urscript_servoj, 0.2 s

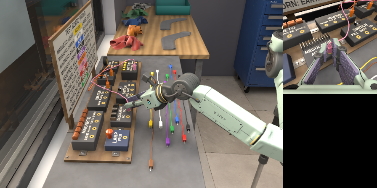R joints -84 71 78 121 104 53 -4, 777 78 75, 73 -42 -55, -50 -87 0, 11. Torso joints 605. Base. Camera 697 854 594, 5 -85 -52, -100 -4 -2
servoj([-1.4677, 1.2355, 1.3595, 2.1133, 1.8184, 0.9265, -0.0643])
rq_move(231)
set_torso([0.605])
set_base([0.000, 0.000, 0.0000])

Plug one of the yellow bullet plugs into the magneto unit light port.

servoj([-1.4575, 1.2345, 1.3715, 2.1016, 1.8255, 0.9324, -0.0645])
rq_move(255)
set_torso([0.604])
